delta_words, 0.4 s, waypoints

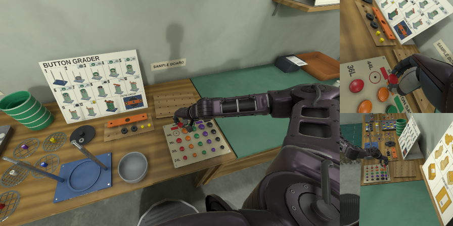R 49 533 364, 0 100 1, -71 0 70, 22, tips 12 21 104, 20 56 105, 5 56 106, -8 35 49, -18 34 44. Base. Head -20 51. Camera 582, 0 78 63, 100 0 0

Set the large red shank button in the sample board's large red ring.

R left 18 down 14 near 27 tipnear 1 ccw 8 close 14t499508498i499496499m500496499r500501499l500501499 E501500
